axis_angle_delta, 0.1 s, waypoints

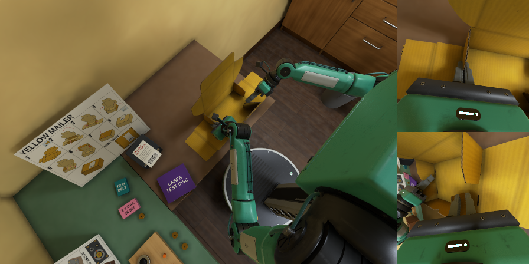R 417 -157 853, 21 64 -74, 19 -77 -61, 13. L 459 51 829, 61 1 -79, 1 -100 0, 3. Base. Camera 267 288 1694, 24 -18 -95, -72 -70 -6

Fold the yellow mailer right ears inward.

right position: -1.7 2.9 0.2; rotation: -0.77 0.61 -0.18 13.9; gripper: 1.4
left position: -0.1 0.0 -0.3; rotation: -0.27 -0.35 -0.89 1.0; gripper: 0.0
base: 0.0 0.0 0.0
